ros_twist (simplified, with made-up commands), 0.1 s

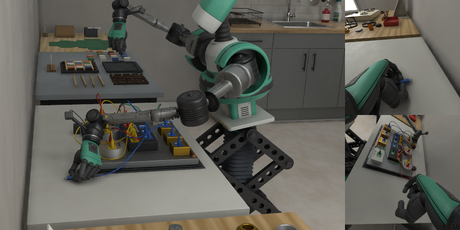R 401 -373 263, -13 -15 -98, 36 92 -19, 11, tips 17 28 106, 17 66 108, 7 43 74, -10 40 66, -22 39 59. L 676 374 -3, 52 12 -84, 22 -97 0, 0, tips 18 -35 106, 19 -56 107, 7 -44 67, -10 -40 59, -21 -39 54. Base. Camera 763 1915 680, -24 -93 -29, -97 24 4

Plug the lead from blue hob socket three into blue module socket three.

right_twist: {linear: {x: 0.000, y: 0.000, z: 0.000}, angular: {x: 0.00, y: 0.00, z: 0.00}}
right_gripper: {position: 0.011}
right_thumb: {thumb_x: 0.000, thumb_y: 0.000, thumb_z: 0.000}
right_index: {index_x: 0.000, index_y: 0.000, index_z: 0.000}
right_middle: {middle_x: 0.000, middle_y: 0.000, middle_z: 0.000}
right_ring: {ring_x: 0.000, ring_y: 0.000, ring_z: 0.000}
right_little: {little_x: 0.000, little_y: 0.000, little_z: 0.000}
left_twist: {linear: {x: -0.001, y: -0.002, z: 0.102}, angular: {x: 0.00, y: 0.00, z: -0.09}}
left_gripper: {position: 0.000}
left_thumb: {thumb_x: 0.000, thumb_y: 0.000, thumb_z: 0.000}
left_index: {index_x: 0.000, index_y: 0.000, index_z: 0.000}
left_middle: {middle_x: 0.000, middle_y: -0.010, middle_z: -0.008}
left_ring: {ring_x: 0.000, ring_y: 0.000, ring_z: 0.000}
left_little: {little_x: 0.000, little_y: 0.000, little_z: 0.000}
cmd_vel: {linear: {x: 0.000, y: 0.000}, angular: {z: 0.00}}
